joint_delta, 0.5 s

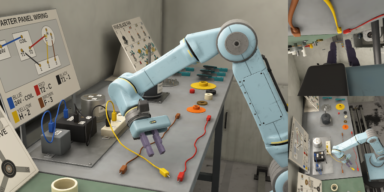R joints -5 20 0 104 -1 114 2, 417 147 51, -55 54 -64, -70 -71 0, 22. Torso joints 265. Base. Camera 160 1040 481, 28 -91 -29, -95 -30 0

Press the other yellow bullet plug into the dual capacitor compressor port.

R491495498520516477507500 B500500500
